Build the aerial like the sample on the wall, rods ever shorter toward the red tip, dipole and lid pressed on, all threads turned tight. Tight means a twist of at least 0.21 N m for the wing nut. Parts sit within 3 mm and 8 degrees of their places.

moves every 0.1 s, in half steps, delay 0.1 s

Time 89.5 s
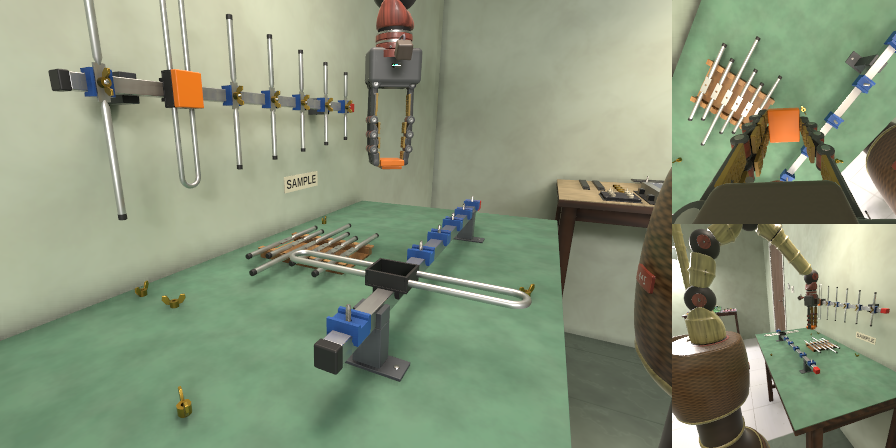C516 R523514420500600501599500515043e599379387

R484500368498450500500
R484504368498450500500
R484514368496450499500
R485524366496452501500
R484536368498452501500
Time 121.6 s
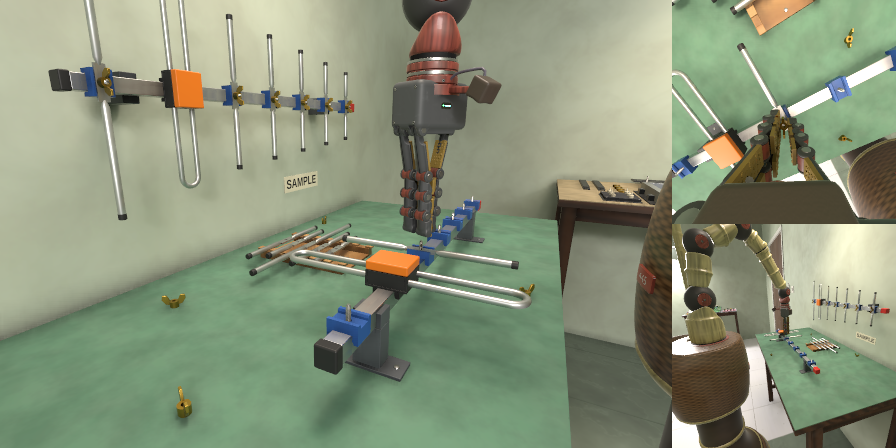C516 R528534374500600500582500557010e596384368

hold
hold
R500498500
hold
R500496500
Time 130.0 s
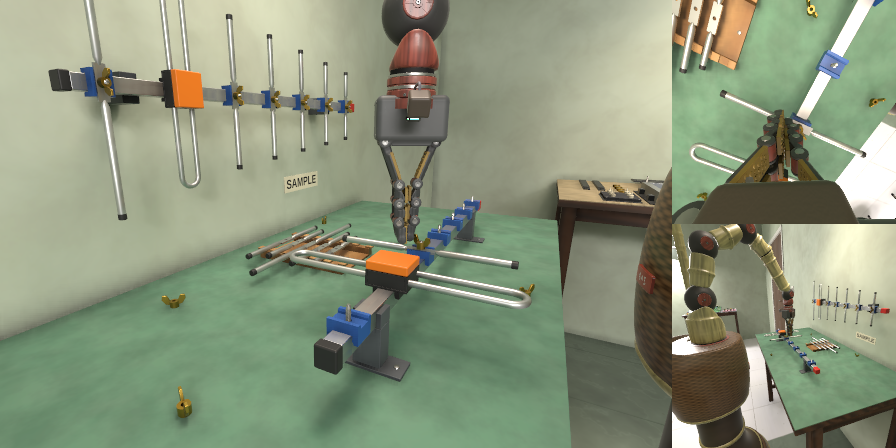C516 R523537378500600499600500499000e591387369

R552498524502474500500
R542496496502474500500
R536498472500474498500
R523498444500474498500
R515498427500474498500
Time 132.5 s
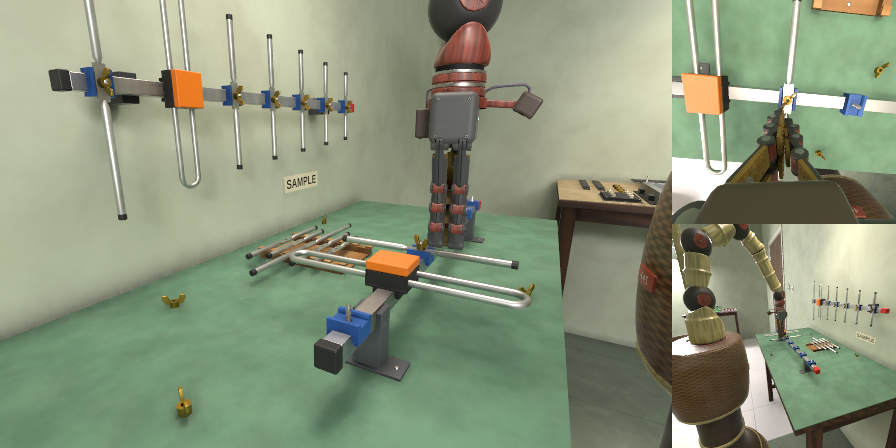C516 R533537368500600500535500594000e597383365

R439496513500474502500
R451496531500474502500
R472494536500478502500
R493496533500486502520
R504496516
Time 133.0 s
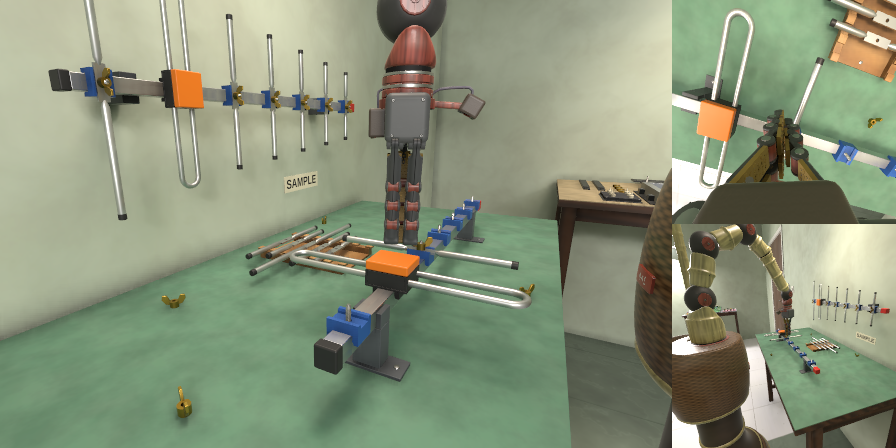C516 R520537373500600500514500599000e589388367

R509496498500502500500
hold
hold
hold
hold
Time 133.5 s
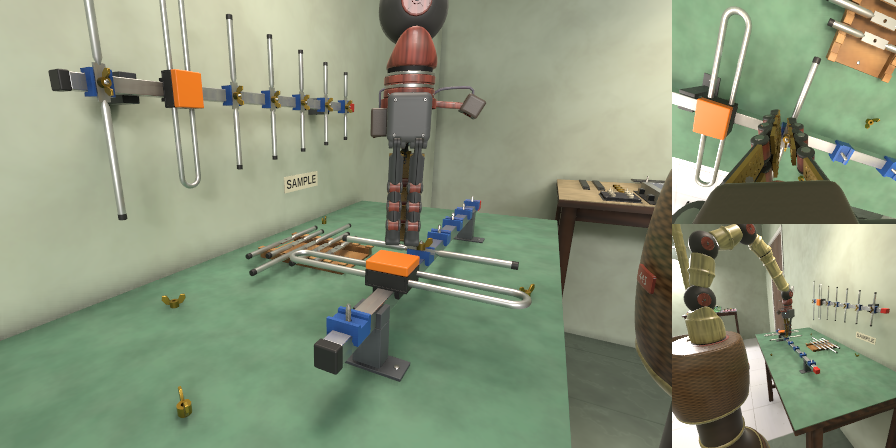C516 R521537374500600500514500599013e589388368

hold
hold
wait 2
R516496500500512500500
R529494499500524500488
R535494499500530500500
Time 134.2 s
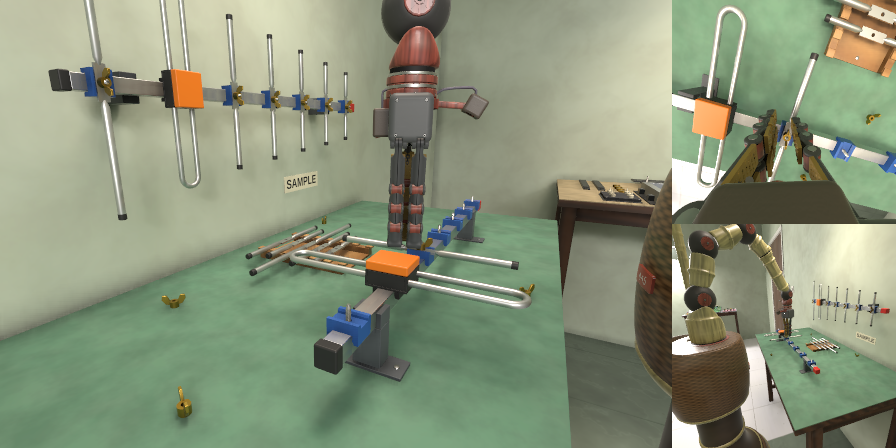C516 R523537374500600500520500598020e590387368

R535494499500536500500
R521496499500564500500
R508496500500590500500
R500498500500590500500
R501498502500576500500
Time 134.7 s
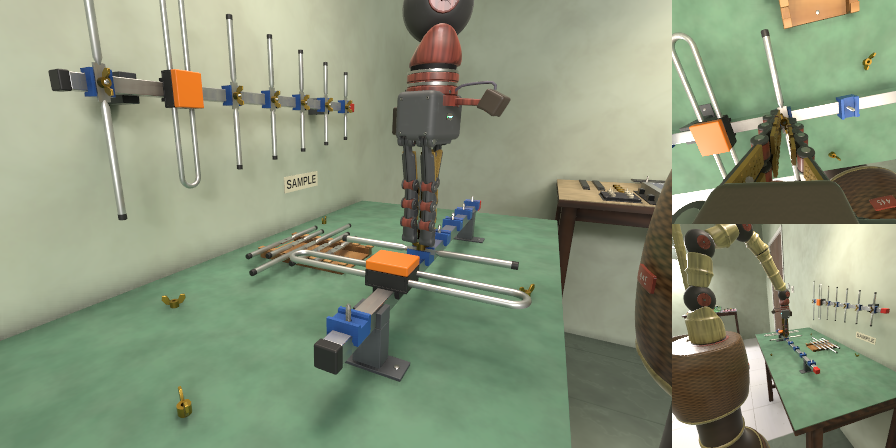C516 R528537373500600500569500572006e594385368

R502496500500568500500
R502496500498566501500
R502496500498566501500
R502496500500566500500
R502496500500566500500
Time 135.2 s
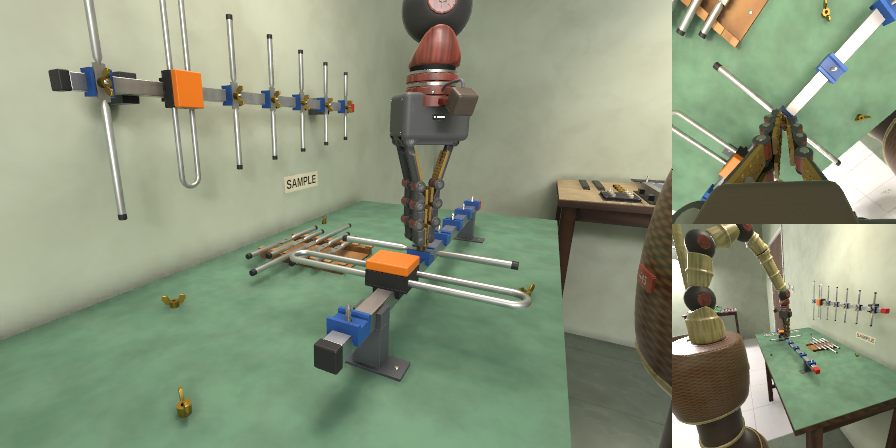C516 R528537373500600500598500518006e594385368

R502496500500566502500
R501496502500566502500
R501496502500566500500
R501496502498566500500
R502496500500566500500
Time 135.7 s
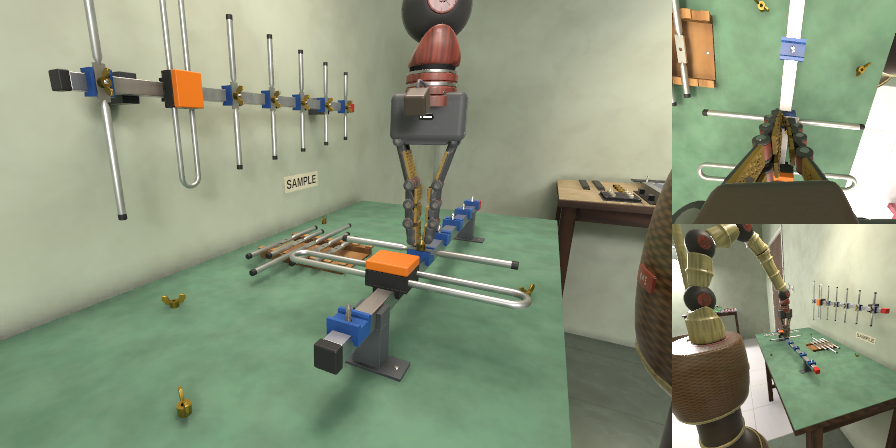C516 R528537373500600500591500458007e593385368

R504496501500566500500
R504496501500564502500
R504496501500550502500
R504496501500534500500
R502496500500524500500
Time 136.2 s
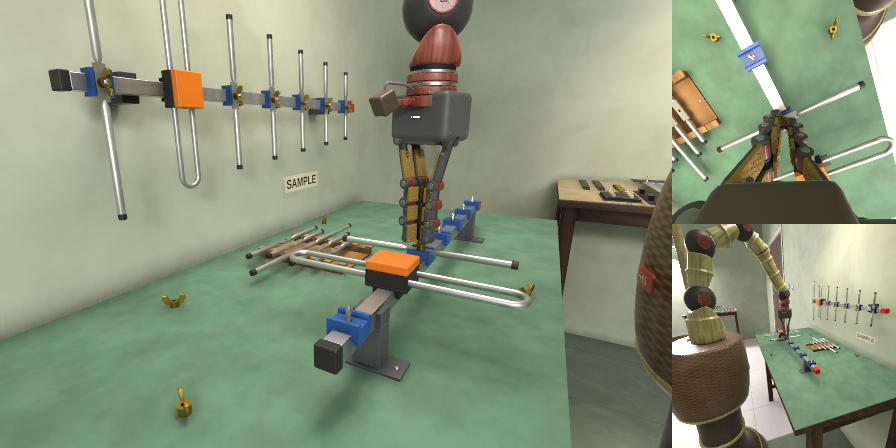C516 R528537374500600500558500418008e594385368

R502496500500522500500
R502496500500524500500
R502496500500524500500
R502496500500500500500
hold
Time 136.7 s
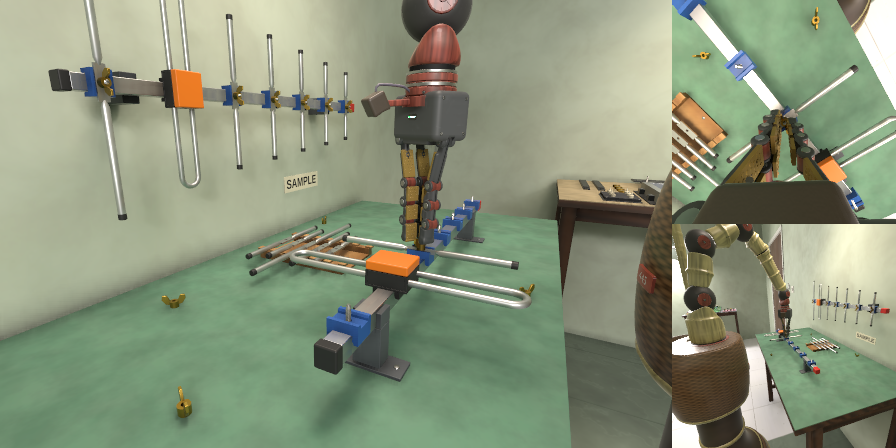C516 R528537374500600501542501409009e593385368

hold
R502496500500502500496
R502496500500502500497
R502496500500502502516
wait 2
R504498501500500500500
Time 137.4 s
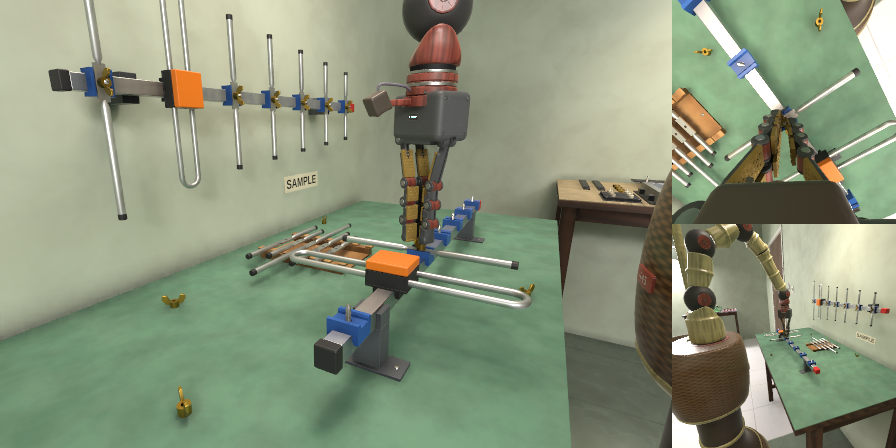C516 R528537373500600501546501411011e594385368

hold
hold
hold
R502490500
R501480502
R495472511500496500500
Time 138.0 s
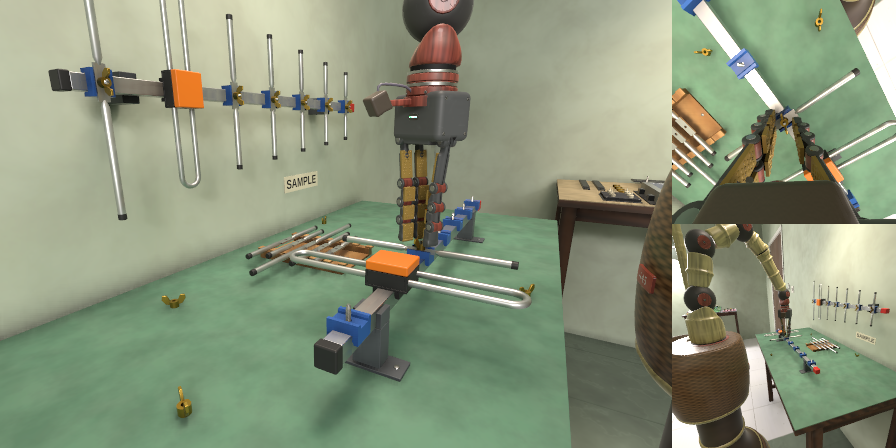C516 R528536373500600501546501411024e594385368

R488472524500492500494
R472480546500484500500
R453490571500474500500
R437498591500466500500
R432500602500460500500
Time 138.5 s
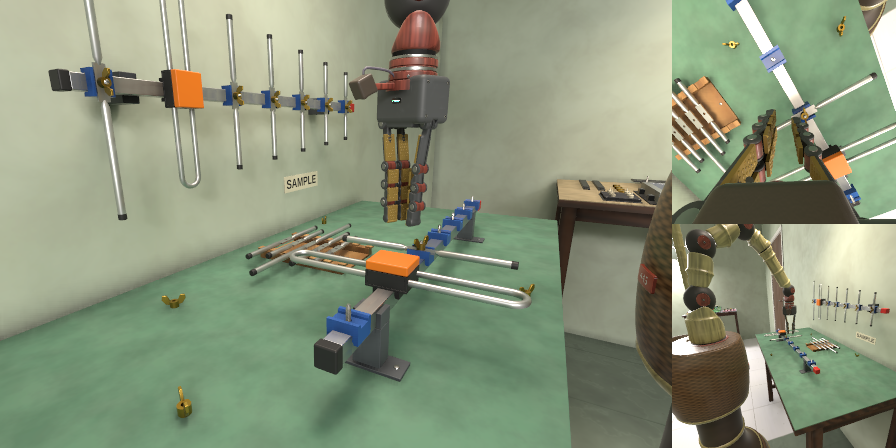C516 R521531383500600500556500417019e592385372

R432504604500460500500
R432514602501460502500
R439534592501464502500
R450552576501470502500
R469562550501480502500
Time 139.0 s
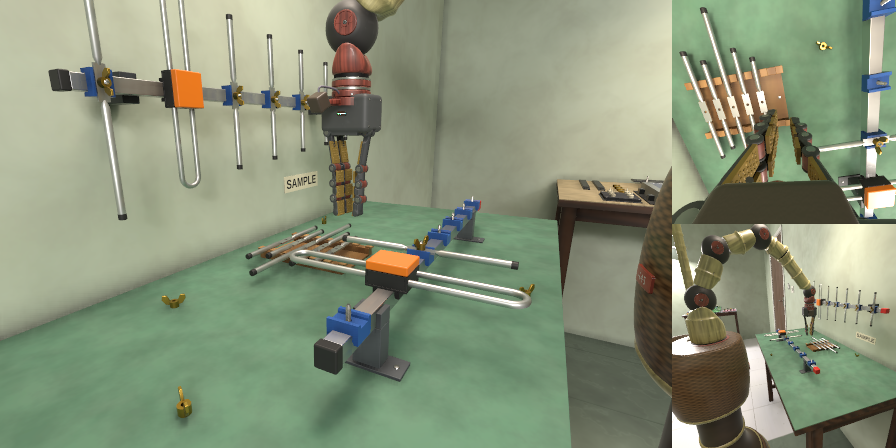C516 R503536409500600499581499442018e579397386

R483558527
R496542509503496503500
R502524500
R502508499
hold
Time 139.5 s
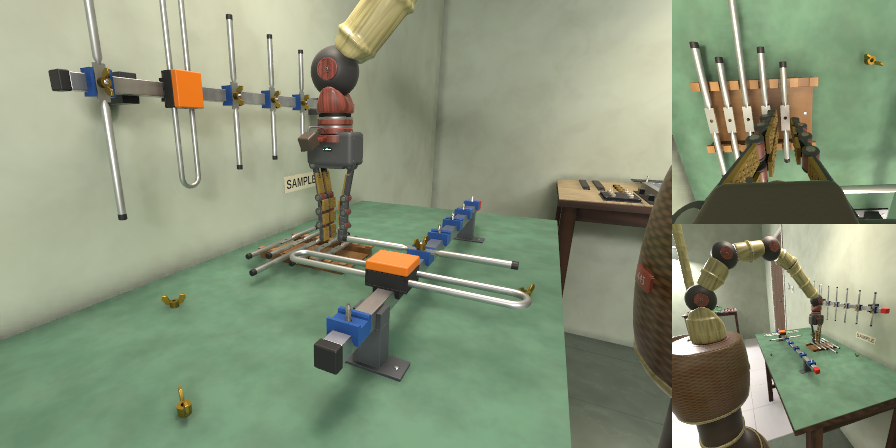C516 R498549417500600500587500450018e572409391

hold
R506500501
R508502502498500500500
R508508502
R504514501
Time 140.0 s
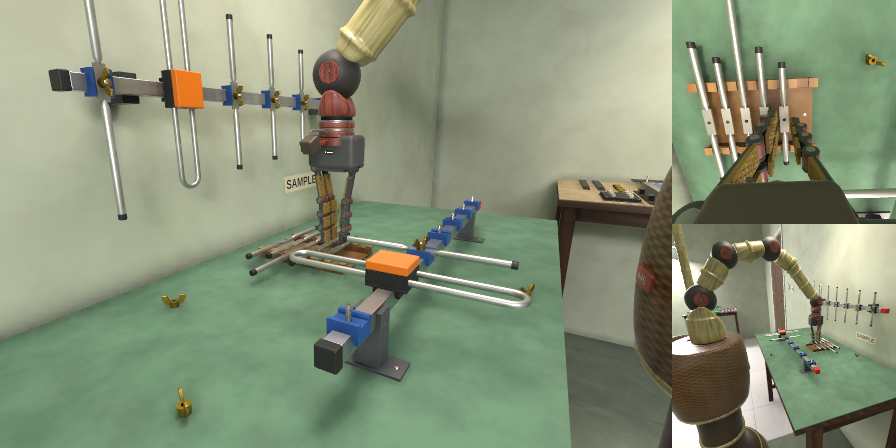C516 R498550417500600500587500450018e572409391

R504518501
R502516500
R502510500
R504504501
R504498501
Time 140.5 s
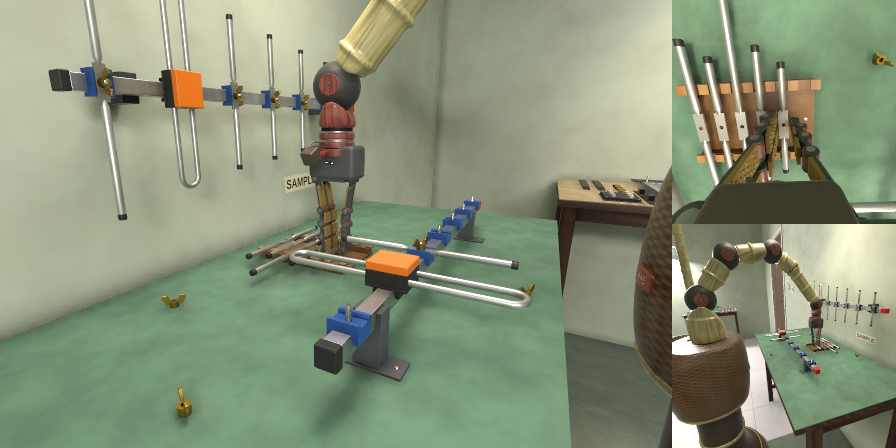C516 R498555417500600499587500450018e571412392

hold
R502496500500500500492
hold
hold
hold
hold
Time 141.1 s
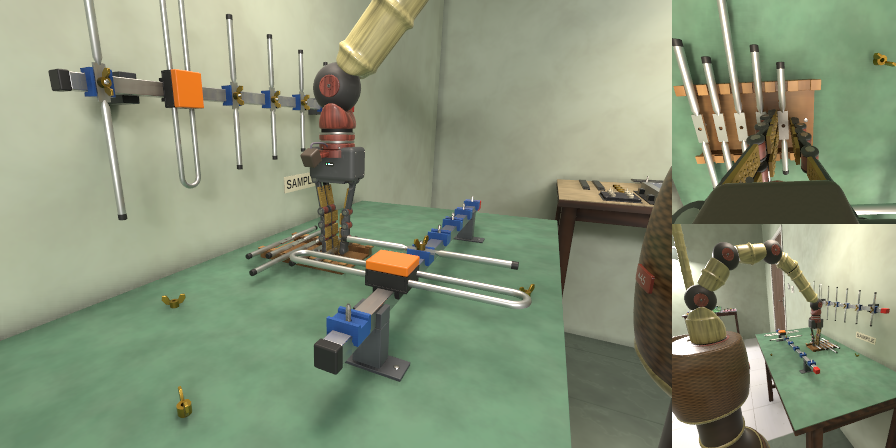C516 R499555417500600499587500450014e570412392

hold
R502496500500500500496
R502496500500500500504
hold
hold
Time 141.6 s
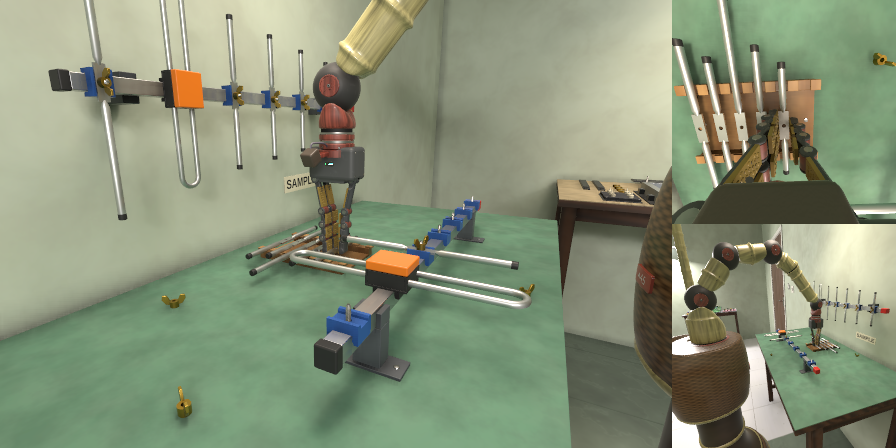C516 R499555417500600500587500450013e570412392

R504488501
R504474501
R508444502500498500500
R517420506500494500500
R538408520500480500500
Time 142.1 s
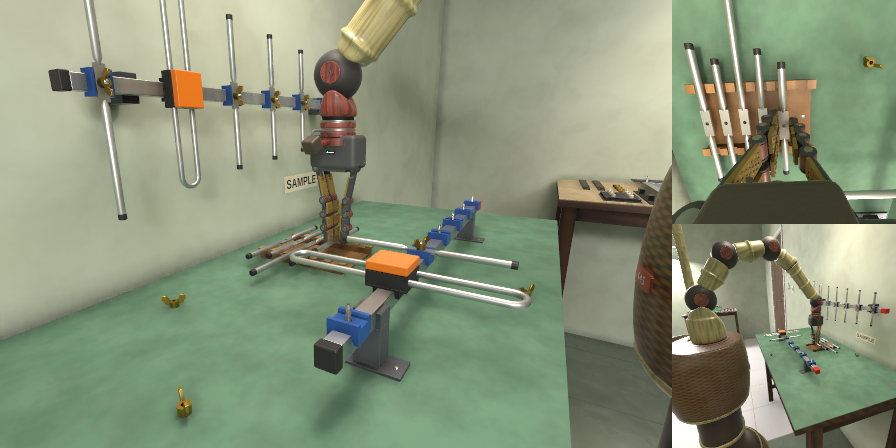C516 R499548417500600500587500451013e572409391

R565418535500464500500
R592446552500450500500
R612474564500438498500
R621492568500432498500
R621496568500432498500
